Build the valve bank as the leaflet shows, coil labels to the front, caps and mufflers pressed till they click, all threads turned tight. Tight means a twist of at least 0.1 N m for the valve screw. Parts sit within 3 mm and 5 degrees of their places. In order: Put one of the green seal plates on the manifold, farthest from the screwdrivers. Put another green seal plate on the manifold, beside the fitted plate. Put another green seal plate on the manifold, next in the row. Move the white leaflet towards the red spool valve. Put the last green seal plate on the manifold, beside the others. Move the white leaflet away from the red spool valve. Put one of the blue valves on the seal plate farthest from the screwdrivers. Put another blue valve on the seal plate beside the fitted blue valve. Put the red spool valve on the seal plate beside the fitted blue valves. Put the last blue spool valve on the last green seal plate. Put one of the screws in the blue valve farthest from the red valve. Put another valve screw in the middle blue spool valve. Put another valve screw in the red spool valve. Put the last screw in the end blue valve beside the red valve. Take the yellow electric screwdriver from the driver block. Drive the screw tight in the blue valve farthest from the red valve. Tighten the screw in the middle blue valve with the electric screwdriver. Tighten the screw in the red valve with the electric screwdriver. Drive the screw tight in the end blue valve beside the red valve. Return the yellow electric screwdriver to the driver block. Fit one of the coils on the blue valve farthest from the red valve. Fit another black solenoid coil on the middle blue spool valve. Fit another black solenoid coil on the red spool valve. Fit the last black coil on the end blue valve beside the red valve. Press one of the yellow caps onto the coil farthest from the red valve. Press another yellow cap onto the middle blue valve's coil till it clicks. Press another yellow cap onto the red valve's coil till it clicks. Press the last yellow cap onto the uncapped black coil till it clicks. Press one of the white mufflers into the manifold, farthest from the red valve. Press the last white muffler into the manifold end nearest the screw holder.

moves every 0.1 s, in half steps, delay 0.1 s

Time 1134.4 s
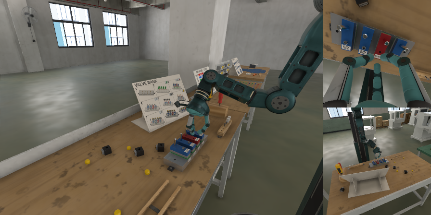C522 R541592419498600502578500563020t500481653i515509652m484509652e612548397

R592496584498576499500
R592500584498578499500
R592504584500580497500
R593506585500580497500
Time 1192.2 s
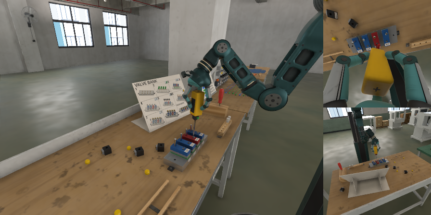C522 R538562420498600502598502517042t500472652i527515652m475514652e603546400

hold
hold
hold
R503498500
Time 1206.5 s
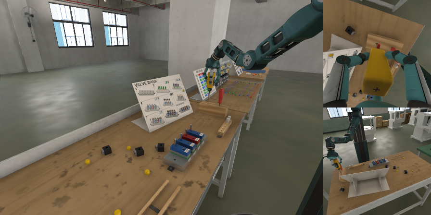C522 R586562531501600501564501423042t500472651i527515652m475514652e611518454

hold
hold
hold
hold
hold
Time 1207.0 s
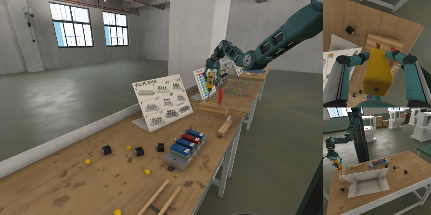C522 R586562531501600502564501423042t500472651i527515652m475514652e611518454

hold
R498496499
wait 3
R501498498
R501500496498498499500
R502504494
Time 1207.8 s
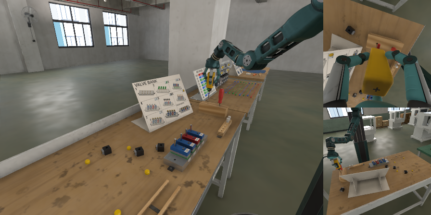C522 R585562531501600502564501423042t500472651i527515652m475514652e611518454

R500504497499498502500
R500506497
R500506500
R501508498
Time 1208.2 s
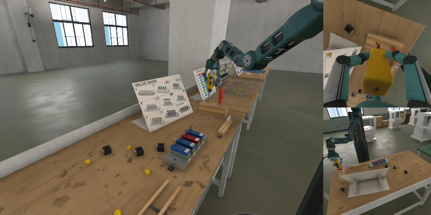C522 R585563531501600501565500424042t500472651i527515652m475514652e611518454

R500506500
R498506499
R498506499
R501506498
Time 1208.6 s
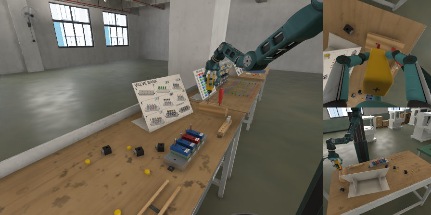C522 R585565531500600501565500424042t500472651i527515652m475514652e611518453

hold
hold
hold
R498516499
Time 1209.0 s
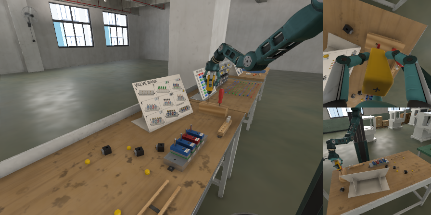C522 R586566531500600501565500424042t500472651i527515652m475514652e611519453

R498534499
R498542499
R500540500501502498500
R500534497
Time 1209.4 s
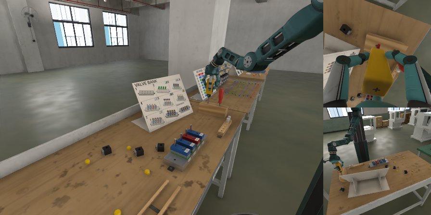C522 R585574531501600500565500424042t500472651i527515652m475514652e611519453

R500524497
R501514498
R500508500
hold
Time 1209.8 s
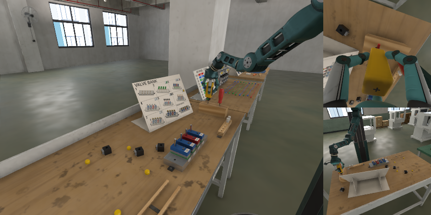C522 R585579531501600501565500424042t500472651i527515652m475514652e611520452

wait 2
R501498498t500512496i484491494m515492494
Rt500501500i499500500m501500500
Rt500499500i501500500m499500500
Rt500499500i501501500m499501500
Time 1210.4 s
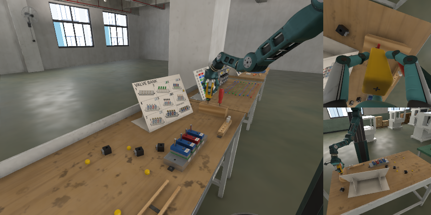C522 R585579531501600501565500424044t500471652i528516653m474515652e611520452

Rt500498499i501501499m499501499
Rt500498499i501501499m498501499
Rt500491500i506504500m493504500
Rt500491501m492505501
Rt500493501
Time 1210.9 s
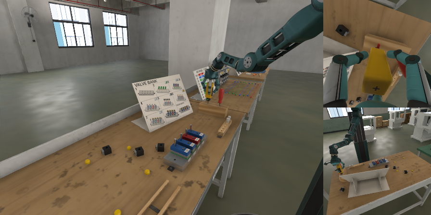C522 R585579531501600501565500424056t500464652i532519652m469518652e611520452

Rm497502500
Rt500498500
hold
R500490500
R500470500
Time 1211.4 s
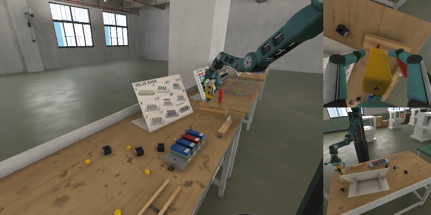C522 R585579531501600501565500424065t500459652i535520653m465520652e611520452

R500440500
R500412500
R499402489500494503500
R499406467502484504500
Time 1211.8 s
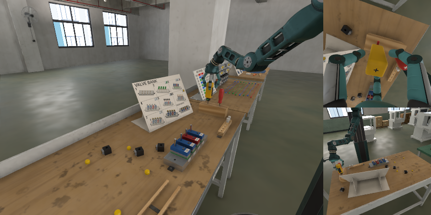C522 R585567531501600501565500424065t500459652i535520653m464521652e611519453

R499426439503472508500
R499454412508460512500
R497474395510450513500
R498484388511446512500
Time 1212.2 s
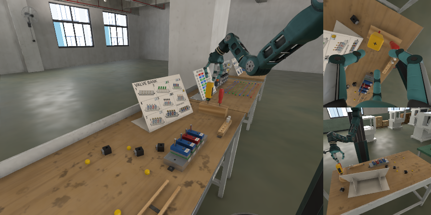C522 R585551519494600506578508438065t500459652i535520653m464521652e614526447

R498490391512446513500
R497496390515444513500
R497500390517444511500
R498504388518442510500
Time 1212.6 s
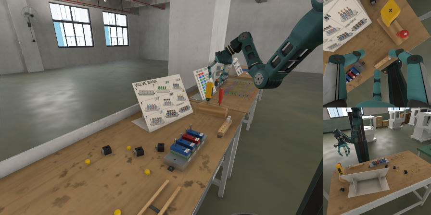C522 R584548496482598513594521474065t500459652i535520653m464521652e619537433

R497510390519442508500
R497516390522442508500
R497522405520450507500
R497528432515464505500
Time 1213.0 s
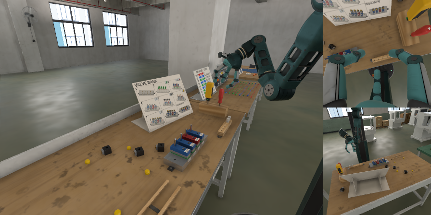C522 R584550472470594518594527519065t500459652i535520653m464521652e623545416

R497524461509478502500
R497512485
hold
hold
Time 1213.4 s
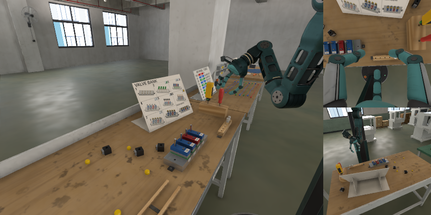C522 R583554462465591520589526538065t500459652i535520653m464521652e624548406

hold
hold
hold
B506500498
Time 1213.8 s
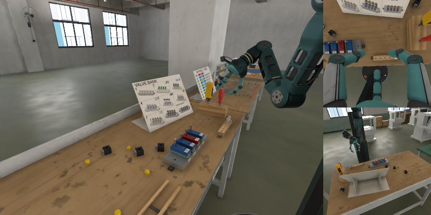C522 R583554462464591520589526538065t500459652i535520653m464521652e624548407

B517500494
R497502503 B529500489
B539499485
B549499481
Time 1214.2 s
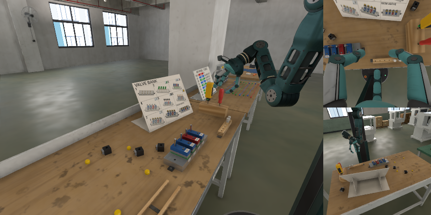C522 R578554467464591521589527536065t500459652i535520653m464521652e619548410

B557499479
B562499478
B565499476
B566498475
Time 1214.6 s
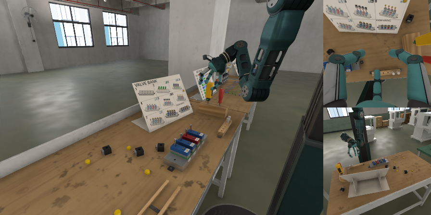C522 R563554486466591522592526530065t500459652i535520653m464521652e602548425

B565498475
B562499478
R502500501 B555499481
B548499481
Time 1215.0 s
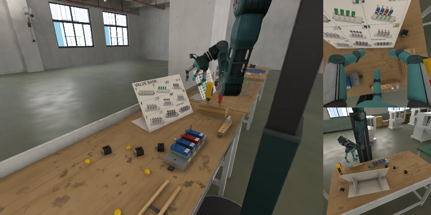C522 R547554507468592525594526523065t500459652i535520653m464521652e582548443

R505498496 B539499485
B528499491
B516500495
hold
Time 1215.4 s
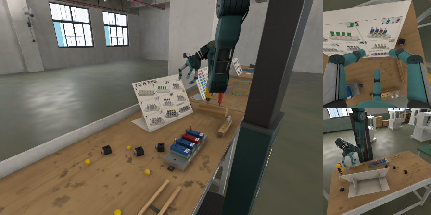C522 R540555520469592526595526519065t500459652i535520653m464521652e571548456

hold
hold
hold
hold
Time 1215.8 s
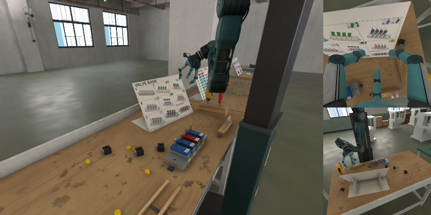C522 R541554519469591526594527519065t500459652i535520653m464521652e570548457

hold
hold
hold
hold
